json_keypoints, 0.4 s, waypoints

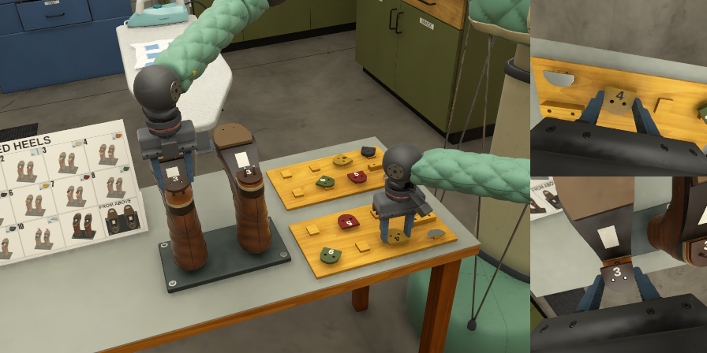R 1019 -205 272, 0 0 -100, -93 36 0, 52. L 589 41 32, 0 0 -100, 91 -41 0, 49. Base. Camera 1377 656 886, -46 -68 -57, -80 60 -7
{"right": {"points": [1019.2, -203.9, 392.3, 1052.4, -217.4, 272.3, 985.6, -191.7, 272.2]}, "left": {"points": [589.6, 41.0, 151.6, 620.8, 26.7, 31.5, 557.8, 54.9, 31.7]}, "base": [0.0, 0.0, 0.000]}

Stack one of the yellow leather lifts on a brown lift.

{"right": {"points": [1019.1, -204.7, 384.5, 1047.8, -215.0, 264.5, 990.3, -194.0, 264.5]}, "left": {"points": [589.2, 40.5, 151.9, 615.8, 28.3, 31.9, 562.4, 52.4, 31.9]}, "base": [0.0, -0.1, -0.001]}
